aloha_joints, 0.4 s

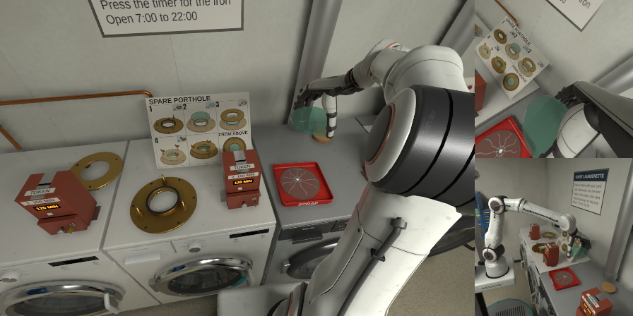R joints 29 11 95 21 60 -84, 636 -185 1117, 5 -1 -100, 94 35 4, 136, tips 21 -17 174, 31 155 173, 6 155 175, -17 150 172, -39 146 146. Torso joints 519. Base. Head -6 46. Camera 22 147 1587, 69 -7 -72, -10 -99 0
[0.510, 0.190, 1.660, 0.363, 1.052, -1.465, 1.00, 0.021, -0.017, 0.174, 0.031, 0.155, 0.173, 0.006, 0.155, 0.175, -0.017, 0.150, 0.172, -0.039, 0.146, 0.146, 0.519, 0.000, 0.000, 0.000, -0.101, 0.800]

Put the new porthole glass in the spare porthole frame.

[0.508, 0.173, 1.660, 0.339, 1.111, -1.487, 1.00, 0.019, 0.001, 0.177, 0.030, 0.140, 0.178, 0.006, 0.145, 0.177, -0.017, 0.150, 0.173, -0.040, 0.147, 0.146, 0.519, 0.000, 0.000, 0.000, -0.100, 0.800]
